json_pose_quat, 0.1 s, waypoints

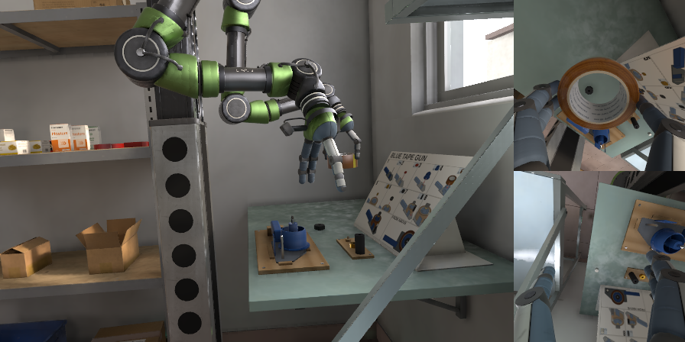R 217 -269 242, 0 0 -100, -26 96 0, 126, tips 0 -75 146, 12 74 147, -12 74 147. L 414 225 260, 0 1 -100, 66 -75 -1, 100, tips 0 58 145, 12 -59 146, -12 -59 147. Base. Camera 53 -958 338, 4 99 -10, 100 -4 -6
{"right": {"position": [0.217, -0.269, 0.242], "rotation": [0.000, -0.133, 0.991, 0.000], "gripper": 0.126, "thumb": [0.000, -0.075, 0.146], "index": [0.012, 0.074, 0.147], "middle": [-0.012, 0.074, 0.147]}, "left": {"position": [0.414, 0.225, 0.260], "rotation": [0.005, -0.935, -0.356, -0.003], "gripper": 0.100, "thumb": [0.000, 0.058, 0.145], "index": [0.012, -0.059, 0.146], "middle": [-0.012, -0.059, 0.147]}, "base": [0.000, 0.000, 0.000]}

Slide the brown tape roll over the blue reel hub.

{"left": {"position": [0.331, 0.159, 0.290], "rotation": [0.001, -0.981, -0.196, -0.001], "gripper": 0.085, "thumb": [0.000, 0.025, 0.144], "index": [0.012, -0.029, 0.146], "middle": [-0.012, -0.031, 0.147]}}
